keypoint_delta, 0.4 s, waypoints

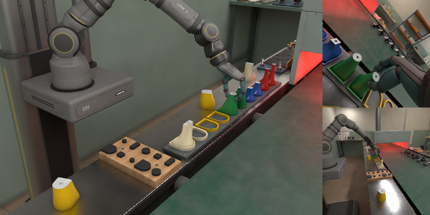R 234 444 998, -1 100 1, 80 1 -59, 22, tips 12 21 104, 20 56 105, 5 56 105. Base. Camera 1277, 0 44 90, 100 0 0

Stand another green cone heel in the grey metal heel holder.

R500500500495500504506500495t500496500i500504501m500504500 B500499500
